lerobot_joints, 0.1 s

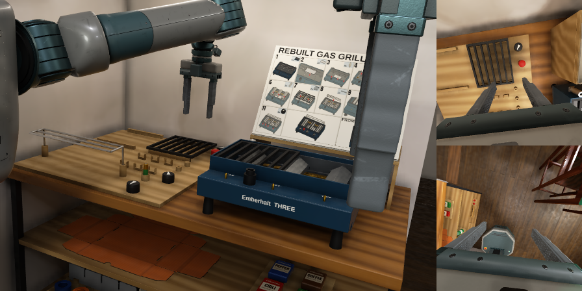R joints 116 19 -98 73 -66 98 -126, 668 -95 361, 0 0 -100, 0 -100 0, 128. L joints 111 46 89 77 72 80 -39, 184 871 172, -1 0 -100, 99 -13 -1, 74. Torso joints 666. Base. Camera 644 -469 468, -26 92 -27, 95 29 8
{"right_j1.pos": 116.5, "right_j2.pos": 18.9, "right_j3.pos": -98.1, "right_j4.pos": 73.1, "right_j5.pos": -66.3, "right_j6.pos": 97.9, "right_j7.pos": -126.0, "right_grip.pos": 100, "left_j1.pos": 111.2, "left_j2.pos": 45.5, "left_j3.pos": 88.7, "left_j4.pos": 77.1, "left_j5.pos": 71.9, "left_j6.pos": 79.7, "left_j7.pos": -38.7, "left_grip.pos": 58, "t1.pos": 665.5, "forward.pos": 0.0, "left.pos": 0.0, "turn_left.pos": 0.0}

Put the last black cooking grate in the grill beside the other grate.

{"right_j1.pos": 116.5, "right_j2.pos": 18.9, "right_j3.pos": -98.1, "right_j4.pos": 73.0, "right_j5.pos": -66.3, "right_j6.pos": 97.9, "right_j7.pos": -126.0, "right_grip.pos": 100, "left_j1.pos": 111.1, "left_j2.pos": 53.9, "left_j3.pos": 89.2, "left_j4.pos": 68.6, "left_j5.pos": 72.3, "left_j6.pos": 78.9, "left_j7.pos": -38.4, "left_grip.pos": 58, "t1.pos": 665.5, "forward.pos": 0.0, "left.pos": 0.0, "turn_left.pos": 0.0}
